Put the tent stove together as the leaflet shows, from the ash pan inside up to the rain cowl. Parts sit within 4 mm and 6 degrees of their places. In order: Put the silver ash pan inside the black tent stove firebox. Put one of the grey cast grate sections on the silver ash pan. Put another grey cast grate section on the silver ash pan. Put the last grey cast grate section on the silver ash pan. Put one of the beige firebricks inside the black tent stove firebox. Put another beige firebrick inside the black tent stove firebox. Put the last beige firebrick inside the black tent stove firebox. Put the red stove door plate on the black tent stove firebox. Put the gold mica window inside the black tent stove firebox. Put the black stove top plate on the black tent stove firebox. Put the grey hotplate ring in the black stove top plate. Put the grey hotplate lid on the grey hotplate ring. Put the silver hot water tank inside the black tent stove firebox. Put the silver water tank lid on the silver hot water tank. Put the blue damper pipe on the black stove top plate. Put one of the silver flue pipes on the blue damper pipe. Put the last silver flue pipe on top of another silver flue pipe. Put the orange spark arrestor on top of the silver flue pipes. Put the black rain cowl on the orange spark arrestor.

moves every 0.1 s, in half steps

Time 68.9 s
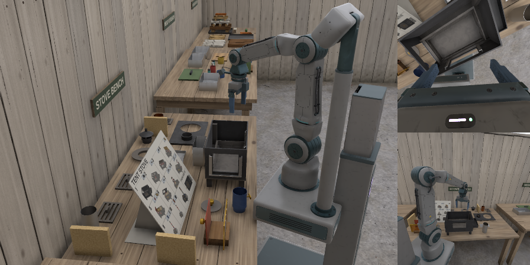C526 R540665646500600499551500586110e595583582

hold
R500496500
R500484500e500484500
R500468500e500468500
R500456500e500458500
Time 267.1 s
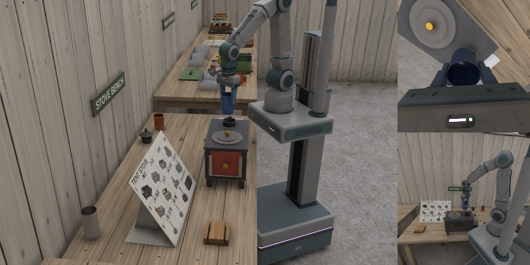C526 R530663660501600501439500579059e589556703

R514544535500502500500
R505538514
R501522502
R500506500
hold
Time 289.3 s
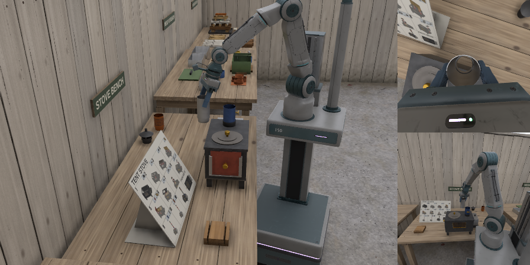C526 R500663657467594492474499597059e592560670

B476501470
R501496506 B461502454
R502496511 B455502449
B459502456
B473501470
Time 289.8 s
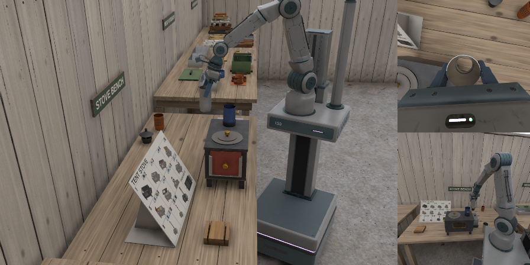C526 R504663693466594497489500599059e597560691

R498500494
R498500491
hold
hold
hold
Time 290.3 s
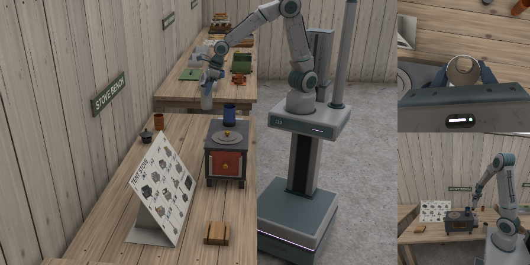C526 R505663696466594497491499600059e598560694

R500500500
hold
hold
hold
hold
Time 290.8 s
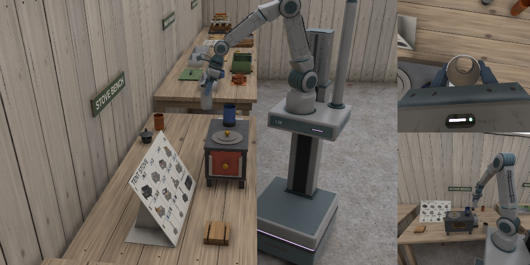C526 R505663697466594498491499600059e598560694

R508470491500498500500
R520438477500496500500
R540420453500490500500
R553422432500484500500
R563430419500478500500
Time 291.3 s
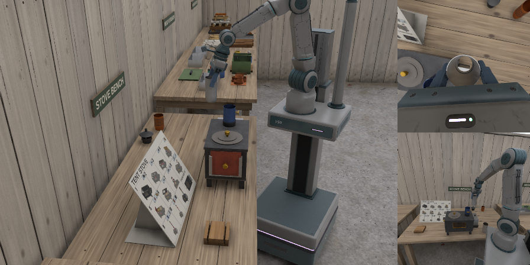C526 R512649687466594495484499599059e611557699

R570440414500474500500
R570454414499474498500
R565470418499478498500
R552498436500484500500
R535524457500490500500
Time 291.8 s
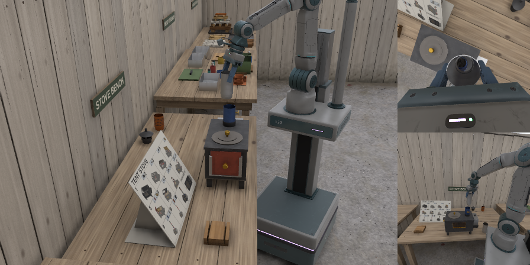C526 R529639666468594489464499593059e623555707

R517536479
R505534491
R502520499
hold
hold
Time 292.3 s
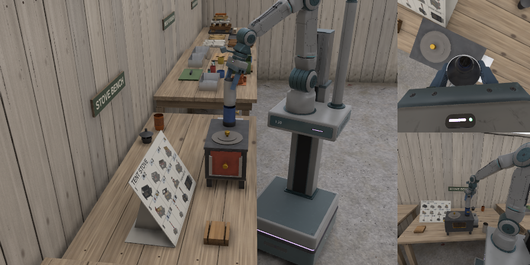C526 R531646663468594488463499593059e622555705

hold
R500500500
R500504500
R498508501499500498500
R497510500
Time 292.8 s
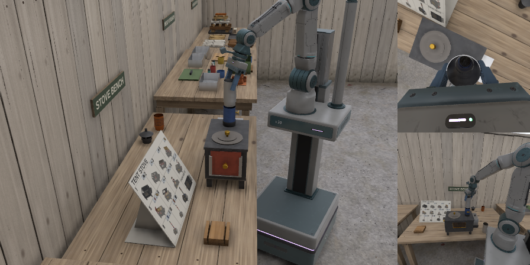C526 R531647664469594488462500593059e621555705

R498510501
R500508500
R500508500
R500510500
R501512502
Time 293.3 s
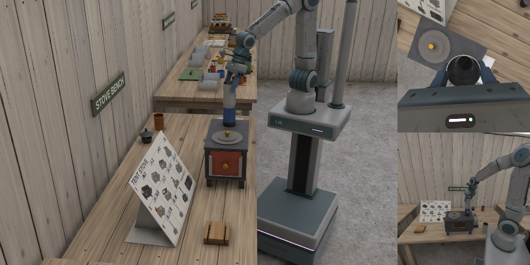C526 R530650664469594487463500593059e620555704

R501510502
R500510500
R500510500
R500510500
R500508500
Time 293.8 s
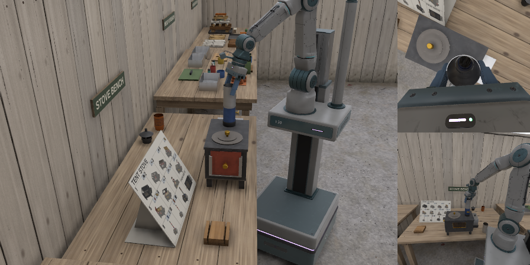C526 R531653664469594488463500593059e619555703

R500508500
R500506500
hold
hold
R500502500500500500511
hold
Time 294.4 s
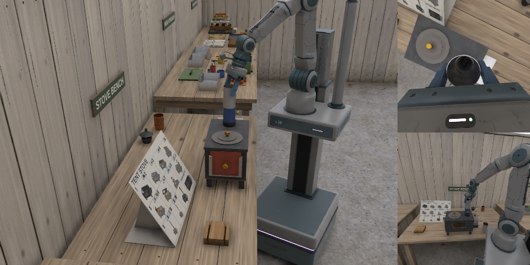C526 R531654664469594488463500593070e619555702

hold
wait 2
R500498500
R500490500
R502466499
R503442500
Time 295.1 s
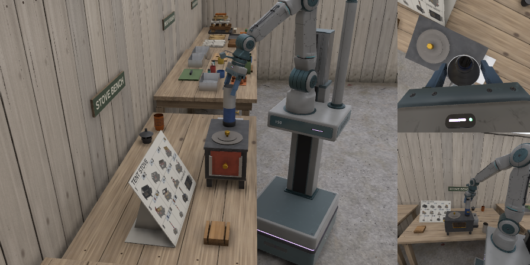C526 R531651664469594488463500593070e620555704

R504426502
R512424506500500497500
R532454518502500493500
R552496533506502488514
R566542547508504481500
